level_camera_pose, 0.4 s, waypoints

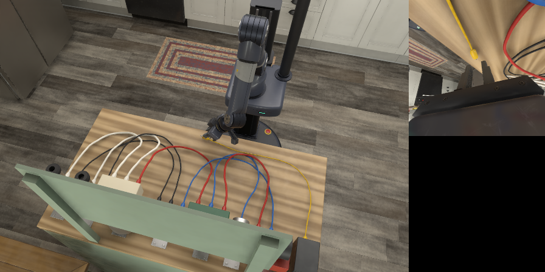R 2 1227 809, -48 84 26, -47 0 -88, 24. Base. Camera 1288, -1 84 54, 100 1 0
R500807452452584526453500412024 B500500500

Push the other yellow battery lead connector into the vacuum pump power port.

R499807453451583526452500412024
